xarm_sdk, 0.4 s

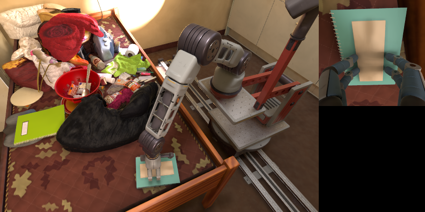R 858 228 630, 1 0 -100, 31 95 0, 63, tips 18 -39 146, 18 40 146, -18 39 146, -18 -39 146. Base. Camera 981 592 1504, -26 -61 -74, -91 40 -1
arm.set_servo_cartesian([858.4, 227.5, 630.3, 179.9, 0.3, 162.2])
arm.set_gripper_position(426)
arm.move_thumb(18.4, -39.4, 146.1)
arm.move_index(18.4, 39.8, 146.4)
arm.move_middle(-18.4, 39.4, 146.4)
arm.move_ring(-18.4, -39.1, 146.4)
base.move(0.0, 0.0, 0.0)

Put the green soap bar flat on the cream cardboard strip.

arm.set_servo_cartesian([858.4, 227.5, 638.4, 179.9, 0.3, 162.2])
arm.set_gripper_position(434)
arm.move_thumb(18.4, -39.9, 146.2)
arm.move_index(18.4, 40.2, 146.5)
arm.move_middle(-18.4, 40.1, 146.5)
arm.move_ring(-18.4, -40.8, 146.4)
base.move(0.0, 0.2, 0.0)
